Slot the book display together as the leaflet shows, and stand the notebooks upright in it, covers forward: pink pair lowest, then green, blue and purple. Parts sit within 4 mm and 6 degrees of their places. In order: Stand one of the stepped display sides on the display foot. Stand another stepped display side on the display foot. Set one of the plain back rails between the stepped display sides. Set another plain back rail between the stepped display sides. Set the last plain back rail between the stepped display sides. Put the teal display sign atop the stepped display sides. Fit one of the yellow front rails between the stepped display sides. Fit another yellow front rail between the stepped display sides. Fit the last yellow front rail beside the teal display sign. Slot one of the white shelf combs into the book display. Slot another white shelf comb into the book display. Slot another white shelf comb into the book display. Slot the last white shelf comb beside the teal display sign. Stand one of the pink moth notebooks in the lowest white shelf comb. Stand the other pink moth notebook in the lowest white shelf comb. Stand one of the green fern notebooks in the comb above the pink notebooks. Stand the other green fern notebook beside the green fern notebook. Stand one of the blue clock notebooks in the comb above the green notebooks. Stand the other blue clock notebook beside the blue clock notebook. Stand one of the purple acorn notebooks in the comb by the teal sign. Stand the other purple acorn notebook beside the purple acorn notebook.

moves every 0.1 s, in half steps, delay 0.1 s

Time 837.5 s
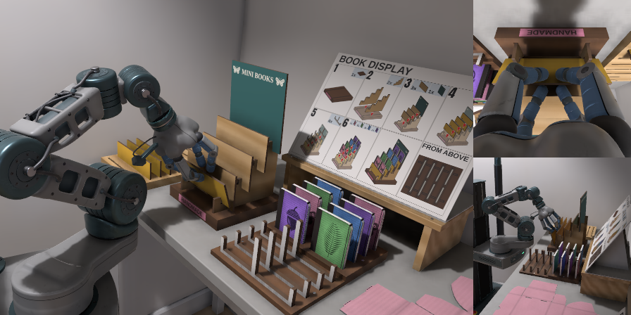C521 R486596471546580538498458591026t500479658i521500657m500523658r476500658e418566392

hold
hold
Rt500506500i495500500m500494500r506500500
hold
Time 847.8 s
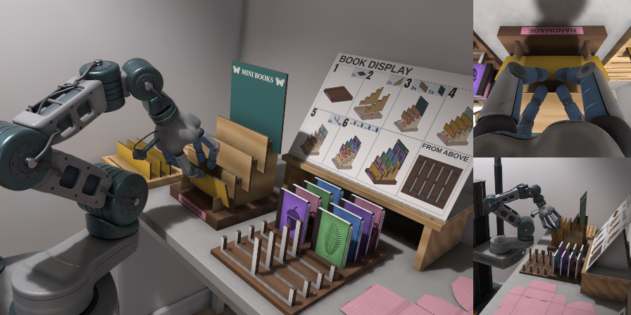C521 R486593471545582536500459591024t500480657i520500657m500523657r477500657e418563394

Rt500497501i504500501m500502501r499500501
Rt500502501i499500501m500499501r501500501
Rt500503501i498500501m500497501r508500501
R502500502t500504501r503500501
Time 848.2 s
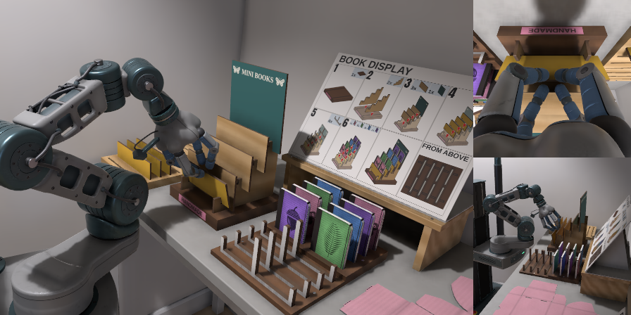C521 R486593471544582536500459591022t500480657i519500657m500521657r478500657e418563394

Rt500505500i496500500m500495500r505500500
R504500502t500501500i499500500m500499500r501500500
R504500502t500504498i495500498m500495498r507500498
R504502502t500502499i499500499m500499499r501500499
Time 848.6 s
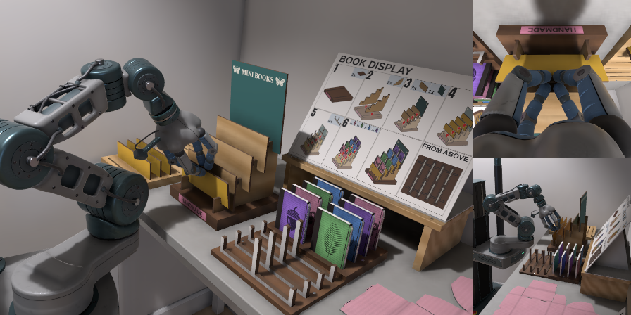C521 R487594471544582536500459591012t500485658i516500657m500516657r484500657e419562394

R504506502t500505498i495500498m500495498r505500498
R504508502t500506497i492500496m500492496r507500496
R502508502t500507497i490500495m500490495r509500495
R500508502i492500496
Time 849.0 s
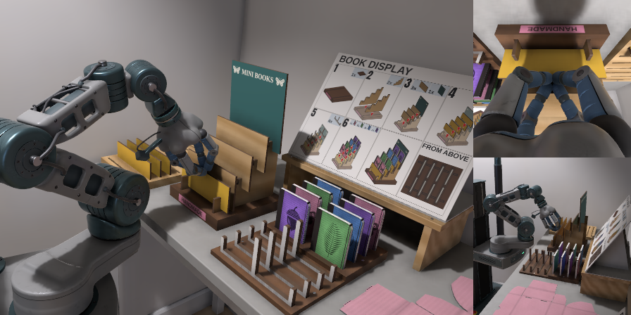C521 R488595472544582536500459591004t500489656i512500655m500512655r488500656e420562393

R500506500
Rt500497502i503500503m500503503r497500503
Rt500499501i501500501m500501501r499500501
Rt500497501i502500502m500502502r498500502
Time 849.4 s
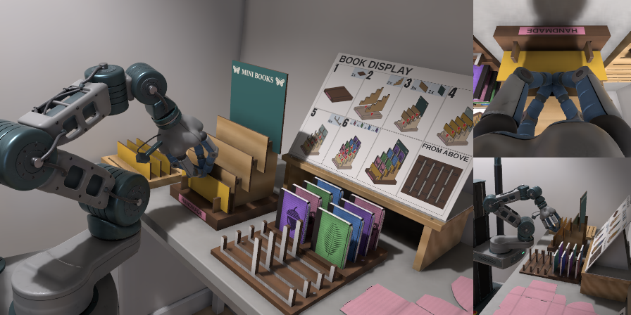C521 R488596472544582536500459591006t500488657i513500657m500513657r487500657e421562393

Rt500495501i504500501m500504501r496500501
R492488495t500493501i507500501m500507501r493500501
R483474488t500494500i506500500r494500500
R466464494498500502500
R453462505495500506500
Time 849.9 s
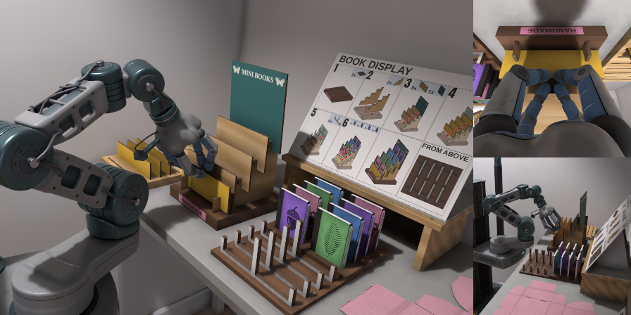C521 R485592471544582536500459591019t500481658i519500658m500519658r481500658e415562395

R435466527493500511500
R421472546492498515500
R415488563490498515500
R417504573488498515500e499436546
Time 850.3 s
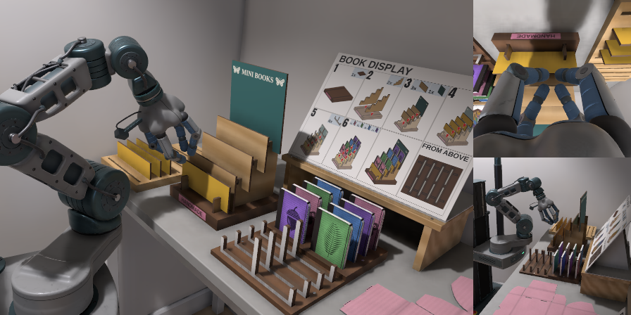C521 R473586476538586533502464593021t500480658i520500657m500520658r480500657e408555403

R423518580488498515500
R429526583488498515500
R430530583489498513500
R432530583491498513500
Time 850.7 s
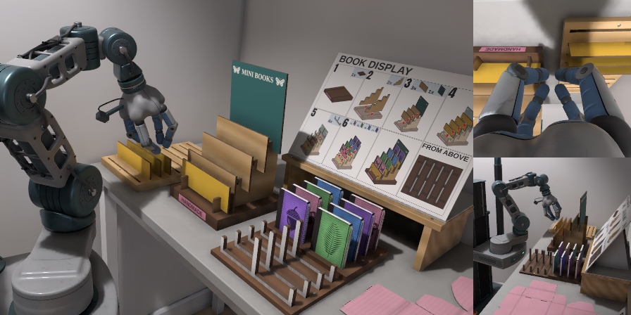C521 R456589491529593525505473596021t500480658i520500657m500520658r480500657e410543414

R437530582491498511500
R439530578493498511500
R446530567495498510500
R458528552495498508500
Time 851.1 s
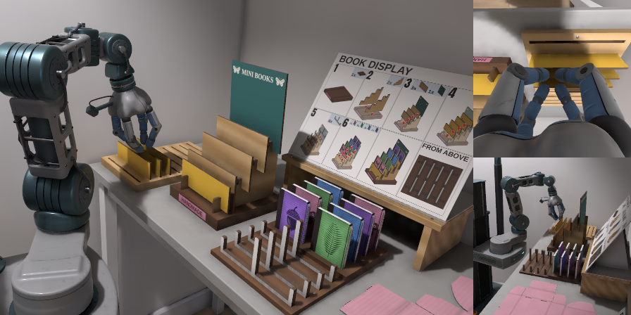C521 R441596508521596517506481598021t500480658i520500657m500520658r480500657e414537430

R474530533497498506500
R488532517
R500530504
R500530500
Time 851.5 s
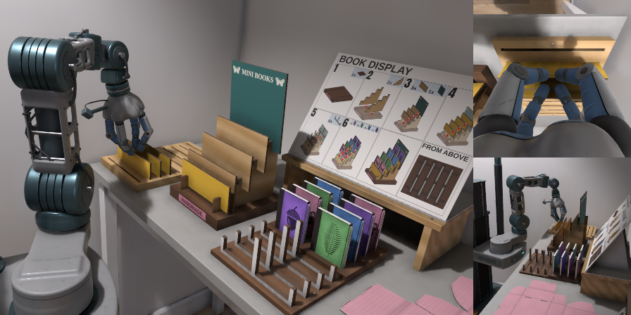C521 R435603516518597514506485599021t500480658i520500657m500520658r480500657e415535437

R500522500
hold
hold
hold
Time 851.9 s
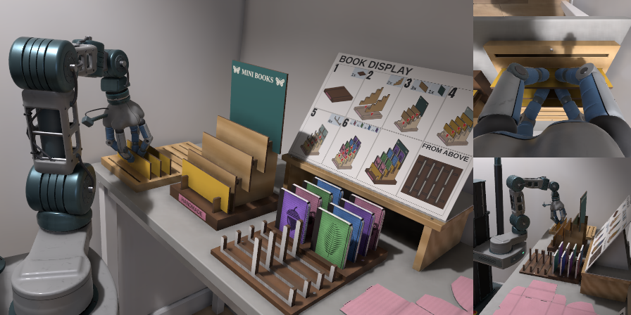C521 R435607516517597515506484599021t500480658i520500657m500520658r480500657e416535437

hold
Rt500505500i495500500m500494500r505500500
hold
Rt500505500i495500500m500494500
Rt500503500i495500500m500494500r505500500
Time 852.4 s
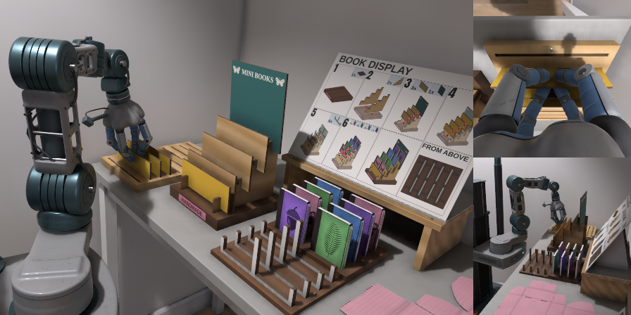C521 R435607516517597515506484599014t500483658i517500657m500516658r483500657e416535437

Rt500504498i495500498m500494497r505500498
Rt500513493i481500489m500480488r519500489
Rt500521486i469500477m500468476r531500478
Rt500523484i465500473m500465472r534500474
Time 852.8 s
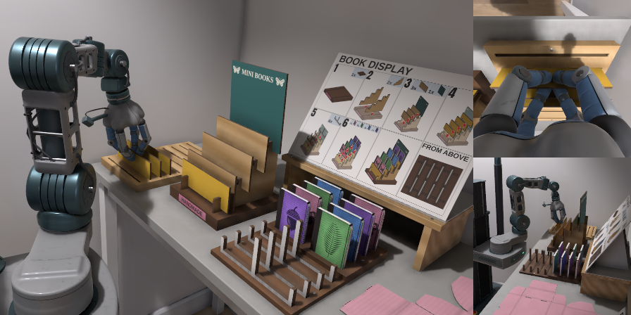C521 R435607516517597515506484599007t500486657i514500657m500513657r487500657e416535437

R502492500t500522486i467500475m500466474
R502476500r532500476
R504460498t500521487
R509458493502500500500
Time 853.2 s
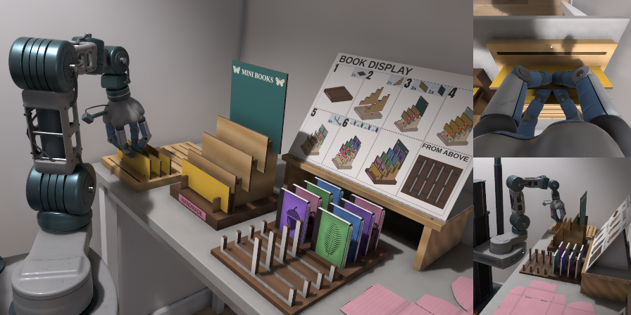C521 R435603516517597515506484599005t500488656i513500656m500512657r488500656e416535437

R520456484504500502500
R536448468506502505500
R549440455510502505500
R558436448511500505500
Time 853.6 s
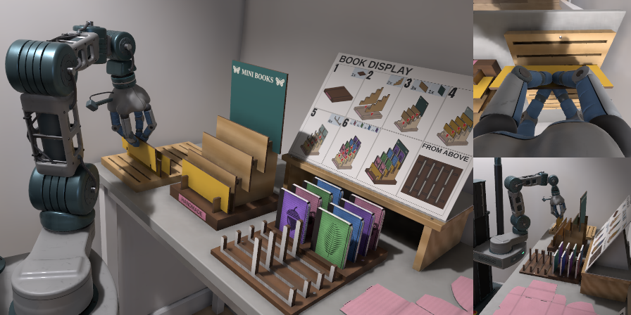C521 R442592510514597519507480598005t500488656i513500656m500512657r488500656e417537429

R564438445511500505500
R572444446510502501500
R578448448508502497500
R578450450507502495500
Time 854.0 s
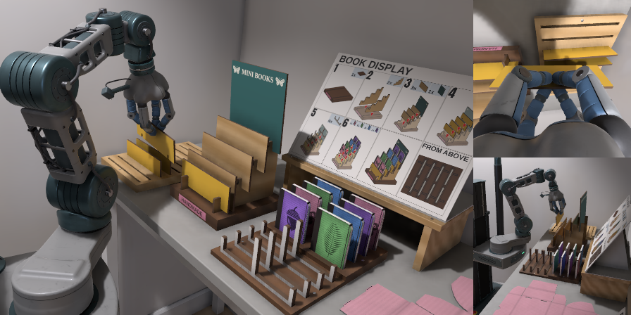C521 R456579499513595527508472596005t500488656i513500656m500512657r488500656e420541420

R580456450505502492500
R584464449501502492500
R586476449499502490500
R588494451497502490500
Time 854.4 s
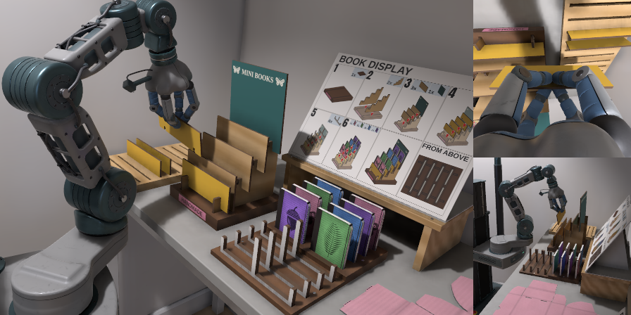C521 R472572490518594529507469595005t500488656i513500656m500512657r488500656e423542419

R581508457495502489500
R575518462493502491500
R564524469493502491500
R551528477495502491500
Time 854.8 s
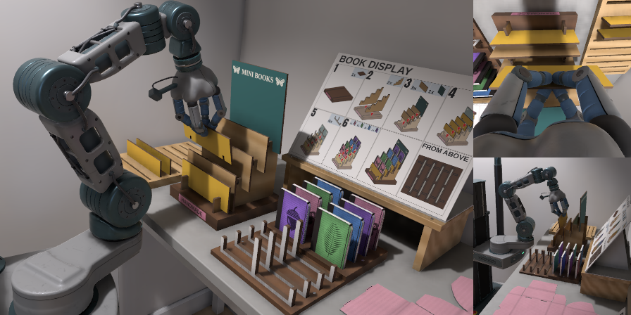C521 R489574481524594526506472596005t500488656i513500656m500512657r488500656e427542418

R536528486497502494500
R521526494
R510522499
hold
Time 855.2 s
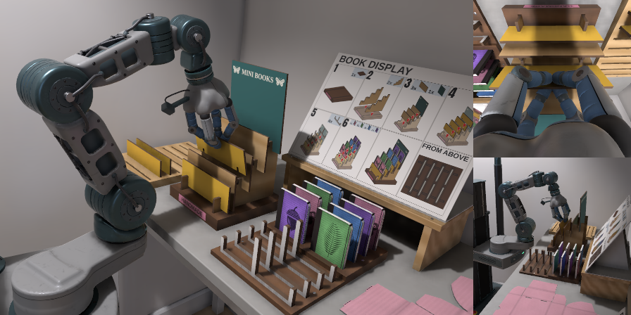C521 R496580479527593523506474596005t500488656i513500656m500512657r488500656e428542417

hold
hold
R500502500
R500506502
R500510504
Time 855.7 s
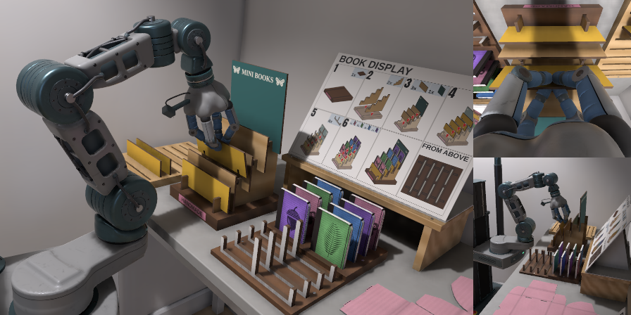C521 R496581479528593523506474596005t500488656i513500656m500512657r488500656e428542416

R498510504
R500510502
R500510500
R500512500
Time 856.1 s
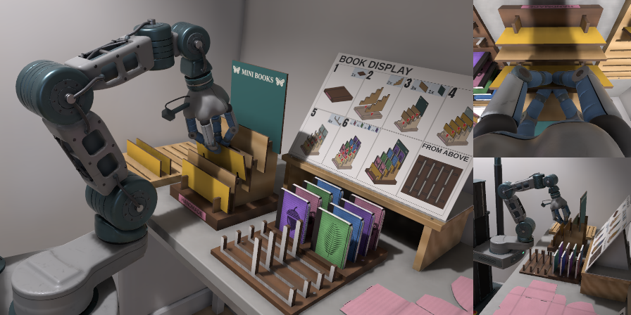C521 R496583479528593523506474596005t500488656i513500656m500512657r488500656e428542416

R498512500
R498512500
R500510498t500520488i467500475m500466474
R500510498
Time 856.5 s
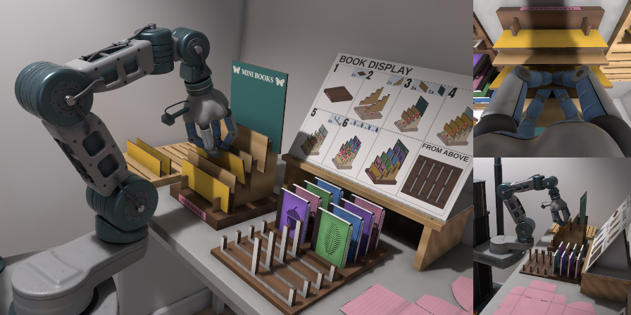C521 R495586479528593523506474596005t500488656i513500656m500512657r488500656e429543414

R500508500
R500506500
hold
hold
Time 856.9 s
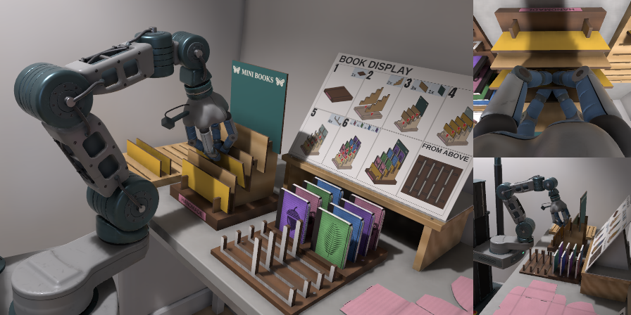C521 R496587479528593523506474596005t500488656i513500656m500512657r488500656e429543414

hold
Rt500514492i476500484m500475483r523500485
R500500500t500504498i492500496m500492496r507500496
Rt500499500i501500500m500501500r499500500
Rt500497500i503500500m500503500r497500500
R500502500502500498500t500495500i505500500m500506500r495500500
R498500500505500494500t500492500i508500500m500509500r492500500
R496492496507500489500t500491501i508500500m500510500r491500501
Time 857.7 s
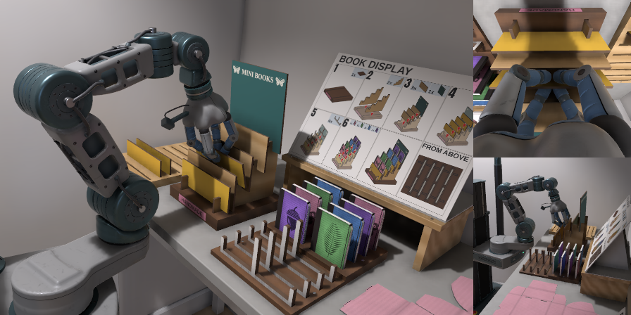C521 R495587479528593524506473596012t500484656i516500657m500515657r485500656e429544413

R495482493512500483500t500495501i505500501m500510501r491500502
R495482493517500478500t500499501m500506501r495500502
R496484496519500478500i500500501m500500501r500500501
R498490498512500485500i499500500m500498500
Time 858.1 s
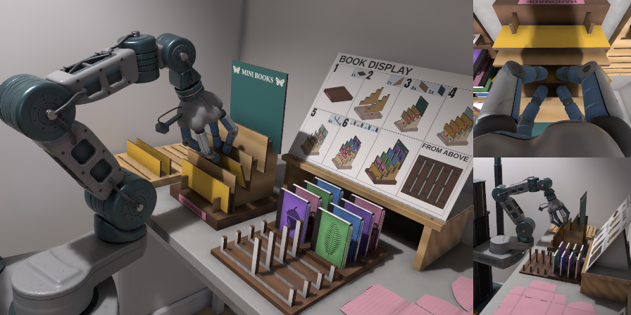C521 R495585478539587532502465593030t500476657i524500657m500525657r475500657e422549408

Ri498500499m500499499r502500499
Rt500504498i493500497m500494497r507500497
Rt500501500i499500500m500499500r501500500
Rt500499501i501500501
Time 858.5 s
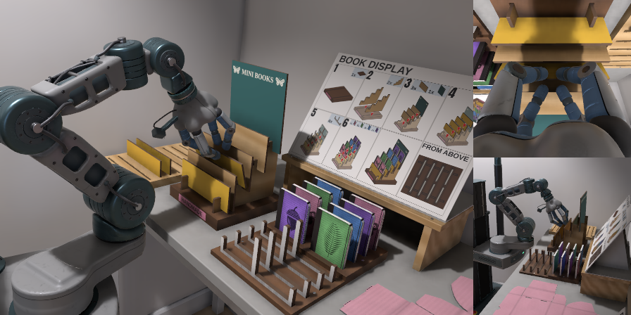C521 R495583478544582536500460591026t500478657i521500657m500523656r478500657e419552405

Rt500502501i498500501m500499501r502500501
Rt500504501m500492501r504500501
Rt500505500i495500500m500496500r505500500
R502500502t500506500i495500500m500495500r505500500
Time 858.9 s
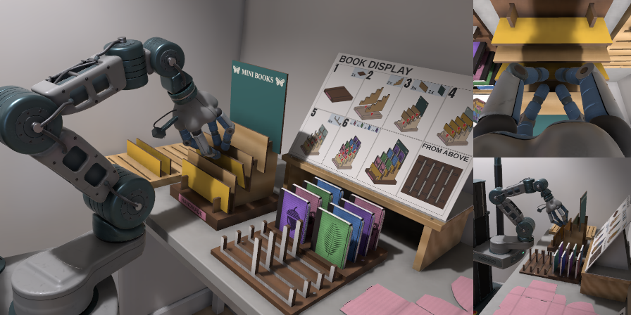C521 R495583478544582536500460591021t500480658i519500657m500520657r481500658e419552405

R504500502t500502499i500500499m500499499r502500499
R504502502t500504498i495500498m500493498r506500498
R504504502t500502500i498500500m500497500r502500500
R504506502t500502499i497500499m500498499r503500499
